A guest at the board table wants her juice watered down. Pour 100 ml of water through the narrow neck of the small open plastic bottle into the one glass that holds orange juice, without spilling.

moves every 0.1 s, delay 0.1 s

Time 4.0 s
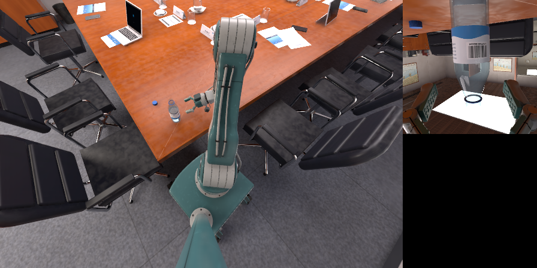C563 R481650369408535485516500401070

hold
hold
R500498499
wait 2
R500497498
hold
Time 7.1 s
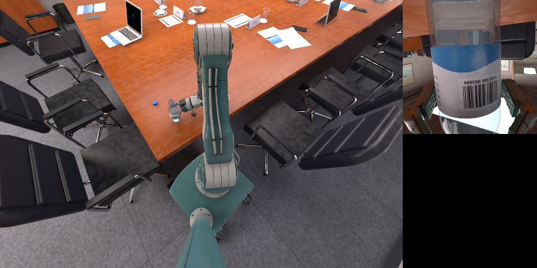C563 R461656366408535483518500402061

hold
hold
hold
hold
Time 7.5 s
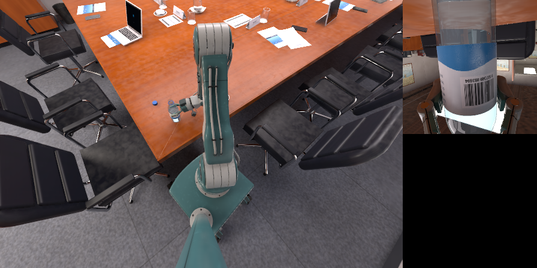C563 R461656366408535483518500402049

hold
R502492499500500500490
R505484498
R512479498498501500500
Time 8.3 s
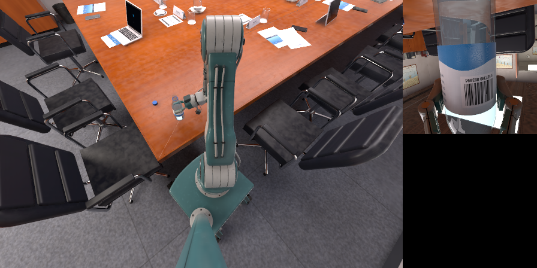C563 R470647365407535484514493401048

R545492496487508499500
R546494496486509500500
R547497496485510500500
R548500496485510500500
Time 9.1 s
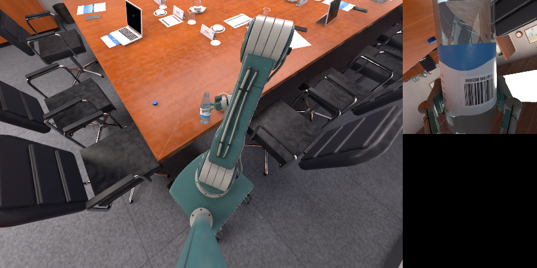C563 R509645362405531496489454412048

R546506499485509503500
R543507500485508503500
R539508501485507504500
R534508502485505504500
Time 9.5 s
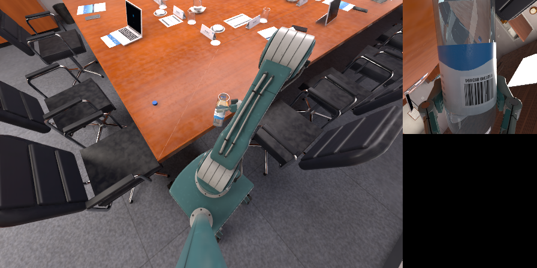C563 R529648362404526503480436426048

R527507503486503504500
R519506504488502504500
R512505504490501503500
R507504503492500503500
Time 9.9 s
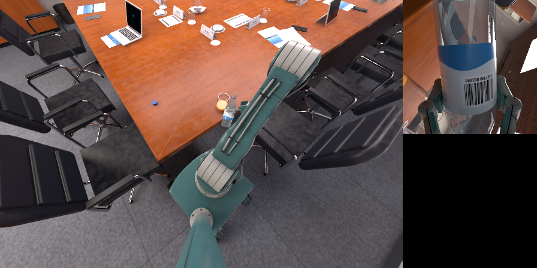C563 R541651363402521504481421442048

R504502502493500502500
R501500501496500501500
R500499500
hold
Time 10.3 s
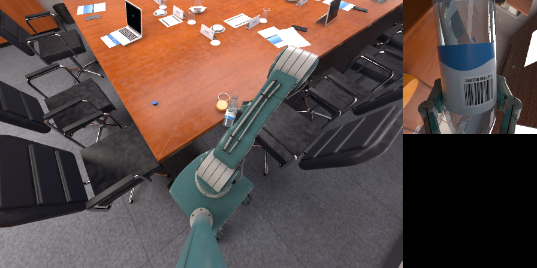C563 R543653364402518502483415450048

hold
R493498501496500501500
R486498502493500502500
R479498504492500503500
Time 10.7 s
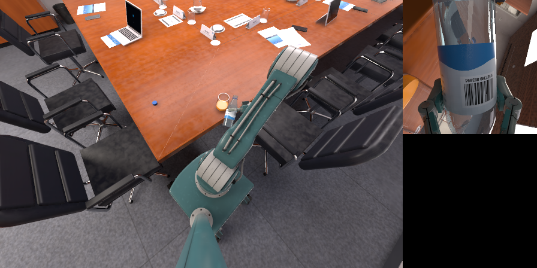C563 R543653364402518502483415450048

R475496506491500503500
R474495506490500503500
R476495505490500503500
R482495504490500503500
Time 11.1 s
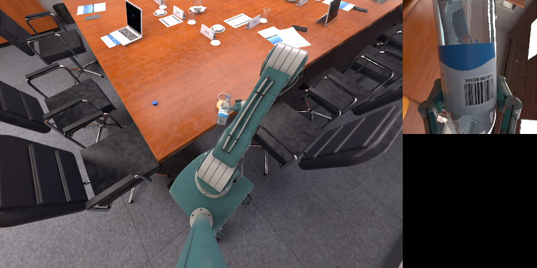C563 R532653367401514499488408463048

R488494503491500503500
R494494501492501503500
R497495499492500503500
R498495499492500503500
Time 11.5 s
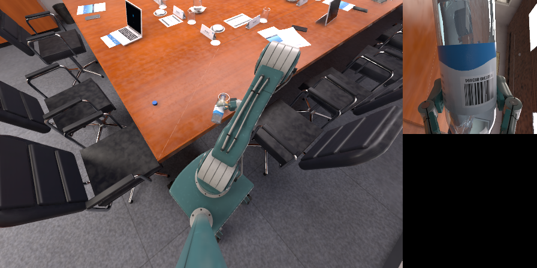C563 R527651369400509498492403476048

R499494499492500503500
R500494499492500503500
R500494499493500502500
R500496499495500501500
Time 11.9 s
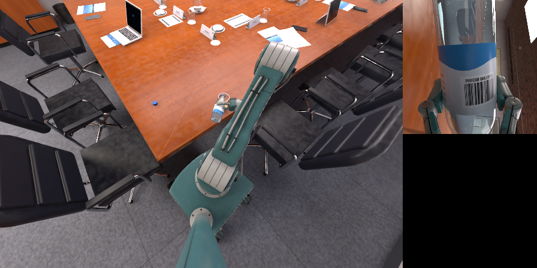C563 R526649369400504497496401488048

R500497499497500501500
R500497499498500501500
hold
R499497499499500501500
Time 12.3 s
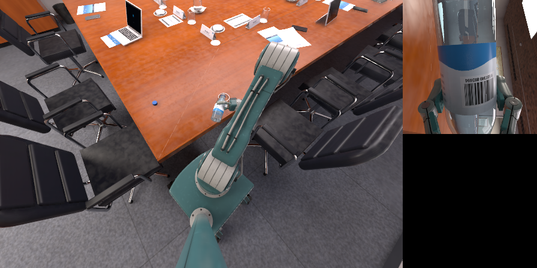C563 R526648369400502497498400494048

R499497499498500501500
hold
R500498500499500500500
R500497500498500500500
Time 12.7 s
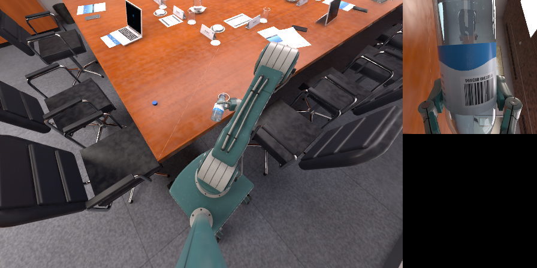C563 R526648369400501497499400496048

hold
R500497499499500501500
hold
hold
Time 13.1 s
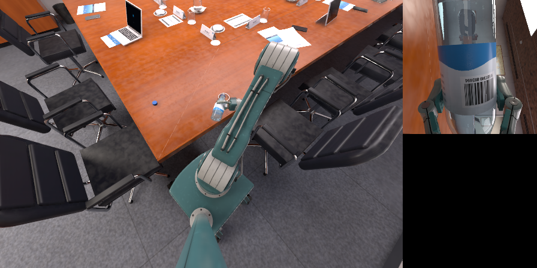C563 R526648369400501497499400498048

hold
hold
hold
hold
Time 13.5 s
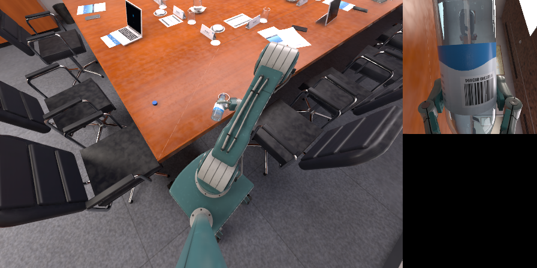C563 R526648369400500497500400498048

hold
hold
hold
hold
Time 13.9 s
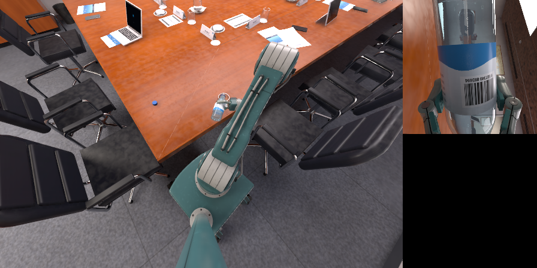C563 R526648369400500497500400498048

hold
hold
hold
hold
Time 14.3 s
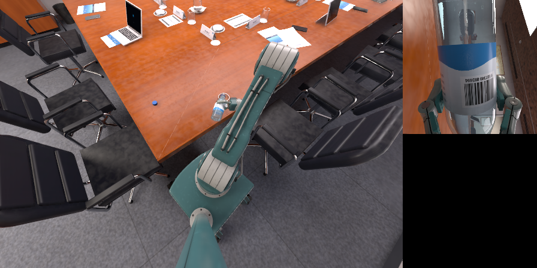C563 R526648369400500497500400498048

hold
hold
hold
hold
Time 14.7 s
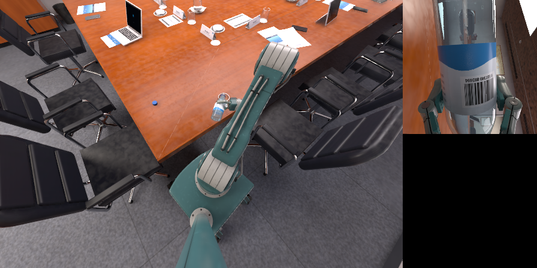C563 R526648369400500497500400498048

hold
hold
hold
hold
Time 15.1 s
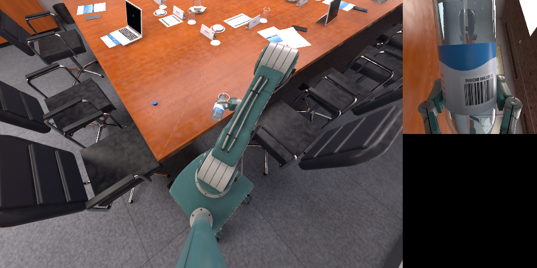C563 R526648369400500497500400498048

hold
hold
hold
hold
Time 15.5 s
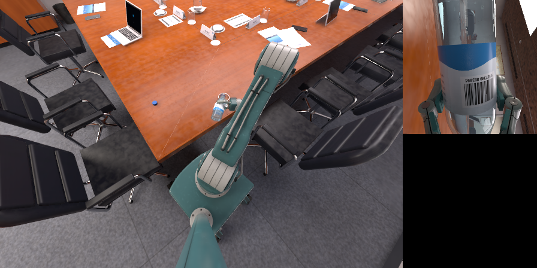C563 R526648369400500497500400498048

hold
hold
R500499499501500499500
R500502499505500498500
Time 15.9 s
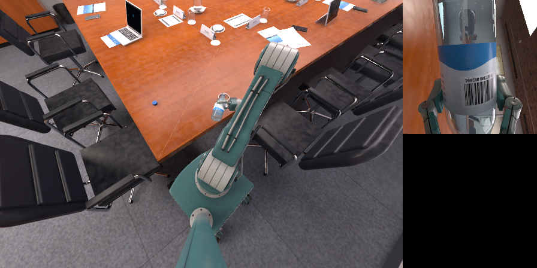C563 R526648369400500497500400498048

R499505498511500496500
R499506499515500495500
R499505499517500494500
R496500496517500494500
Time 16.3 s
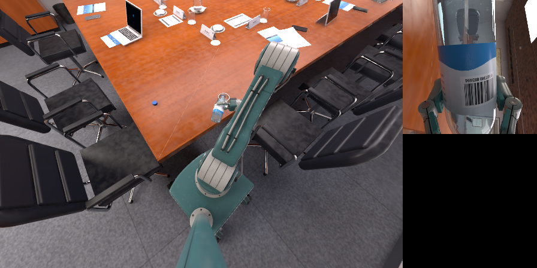C563 R526649369400505497495401487048

R492494493517500494500
R487491492517499494500
R483491493517498495500
R479491494517496495500
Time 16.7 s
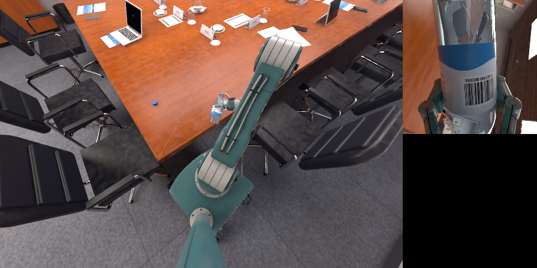C563 R523649367401515500486410459048

R475491495516495495500
R472491496516494496500
R471492497516493496500
R470493497516493497500
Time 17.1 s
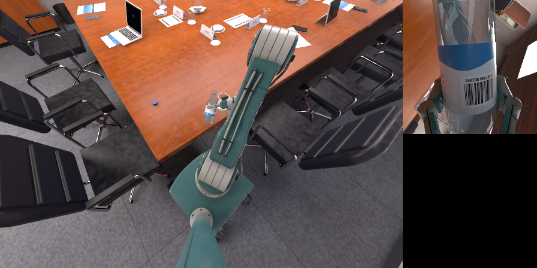C563 R512646365403522498484424437048

R468494497516492497500
R467495498516492498500
R467495498516492498500
R468496499516491499500
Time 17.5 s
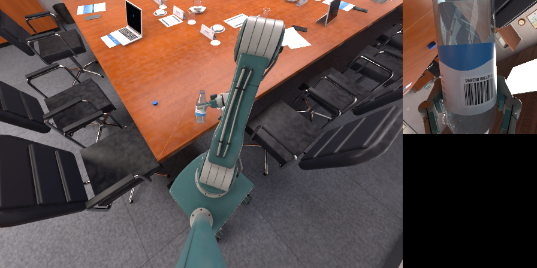C563 R499644365404528493489442419048

R468497499515491499500
R467498499515492500500
R468499499516492500500
R470501500516492501500
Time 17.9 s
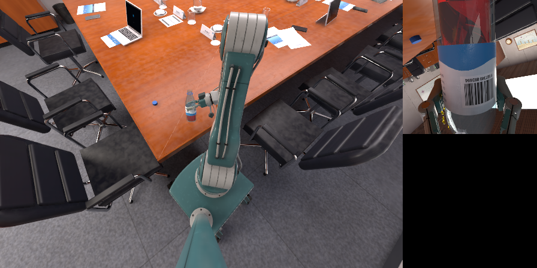C563 R484643365406532487500463407048

R471502500515492501500
R472505500514493501500
R474507500513494502500
R477510500511496502500
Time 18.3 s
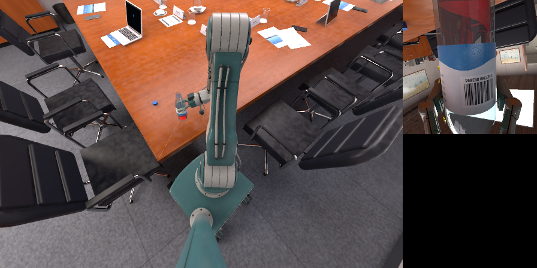C563 R471645365407534484512485402048

R480513500509497501500
R485515500506498501500
R491515500
R496512499501500500500
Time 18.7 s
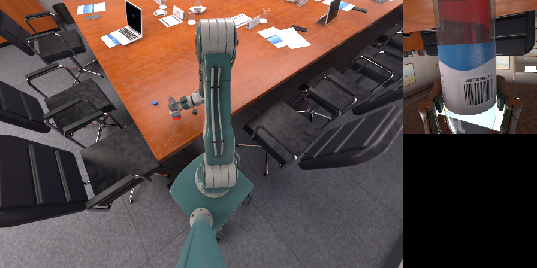C563 R463651366408534483518499402048

R498508499
R500503499
hold
hold
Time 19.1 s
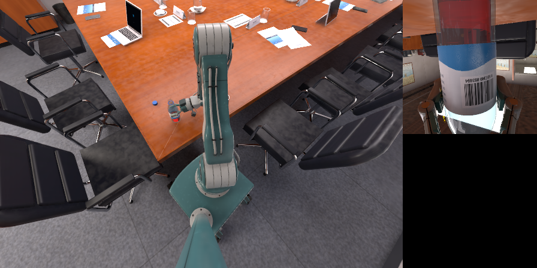C563 R461656366408534483518500402048

R500498499500500500500
hold
hold
R501498499
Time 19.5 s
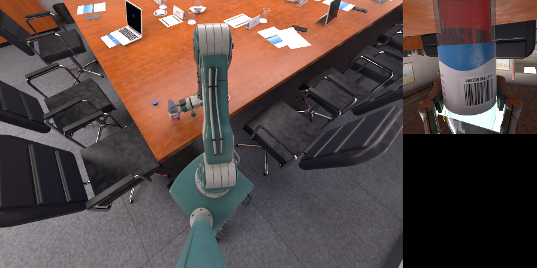C563 R461656366407534483518500402048

R501498499500500500522
hold
hold
hold
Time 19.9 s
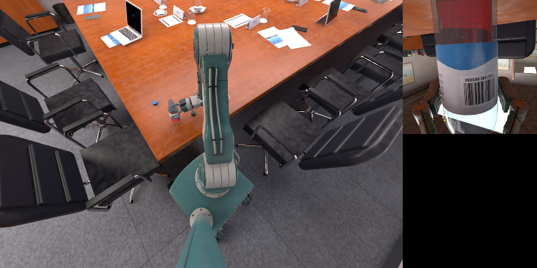C563 R461655366407534483518499402062

hold
R506499500
R513499501501500500500
R520497503
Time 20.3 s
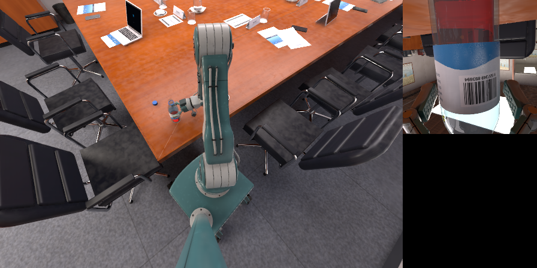C563 R462656366407534483518499402070

R524495504
R530490505
R534485506
R534478506
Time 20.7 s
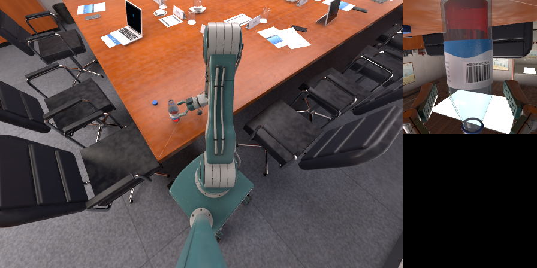C563 R472654368407534484517500402070

R531472505
R524468504
R516468502
R509471501
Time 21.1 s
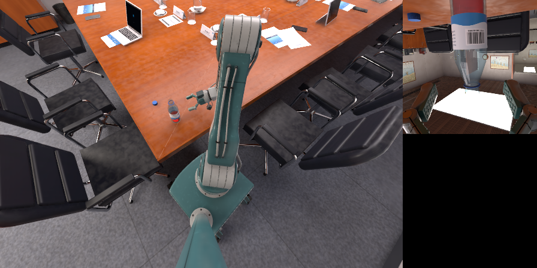C563 R484645370407534484517500401070

R505475500
R502484499
hold
R500498499
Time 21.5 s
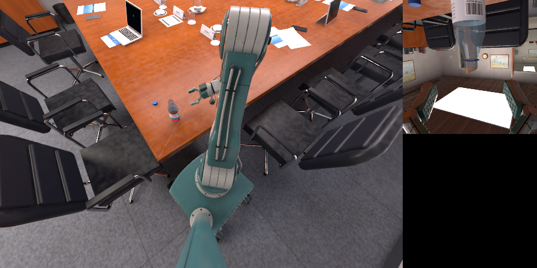C563 R488634371408535484517500402070

hold
hold
hold
hold
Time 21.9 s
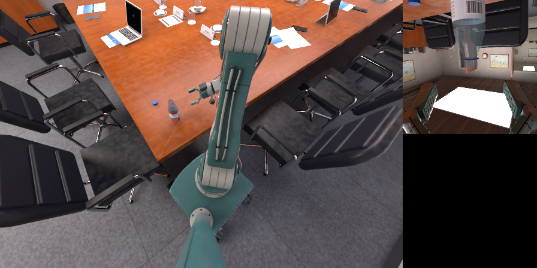C563 R488633371408534484518500402070

hold
hold
hold
hold
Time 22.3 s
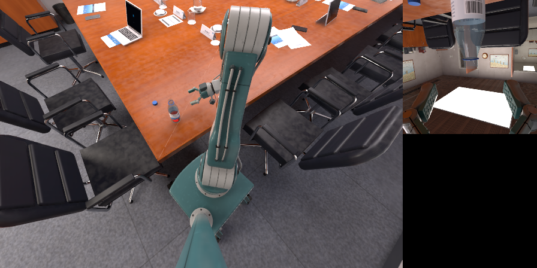C563 R488633371408534484518500402070

hold
hold
hold
hold
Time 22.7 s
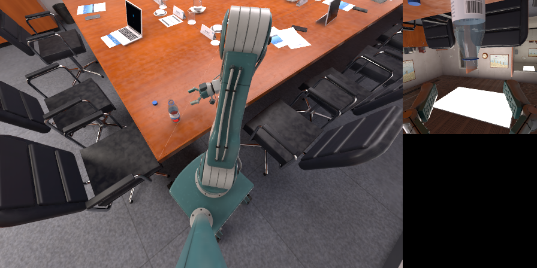C563 R488633371408534484518500402070

hold
hold
hold
hold
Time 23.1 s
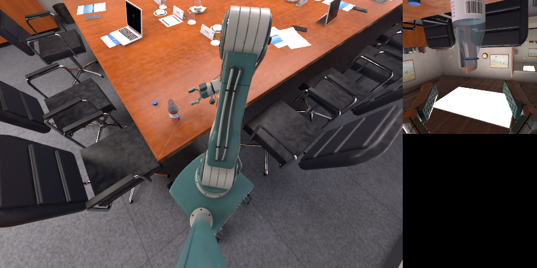C563 R488633371408534484518500402070

done
